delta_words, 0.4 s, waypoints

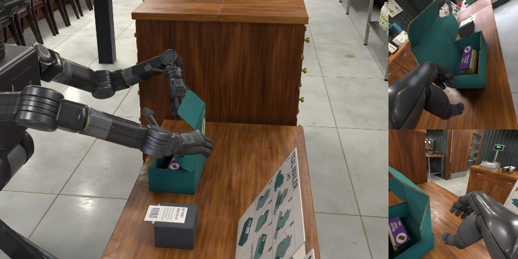R -12 722 1375, 4 78 62, 90 -29 32, 45, tips 15 17 125, 21 77 125, 4 77 125, -12 77 122, -27 79 109. L -72 789 1787, -2 98 -20, -34 18 92, 45, tips 15 -17 124, 21 -77 125, 4 -77 125, -12 -78 122, -27 -79 109. Base. Camera 929, 0 43 90, 100 0 0

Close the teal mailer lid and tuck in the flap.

R down 1 away 1 tipaway 0 close 1t500500500i500500499r500501500l500500500 L right 43 up 33 away 29 tipnear 14 ccw 17 tipleft 7 open 1t500500500i500500500m500500501r500500500l500500500 B500500500
